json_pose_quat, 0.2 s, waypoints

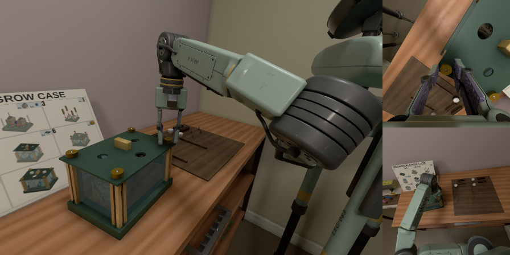R 604 130 180, 0 -1 -100, 90 45 0, 31. Base. Camera 401 586 395, 27 -90 -34, -94 -32 11
{"arm": {"position": [0.604, 0.130, 0.180], "rotation": [0.003, 0.527, 0.850, -0.002], "gripper": 0.031}, "base": [0.000, 0.000, 0.000]}

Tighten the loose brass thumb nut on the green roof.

{"arm": {"rotation": [0.001, 0.454, 0.891, -0.003], "gripper": 0.016}}
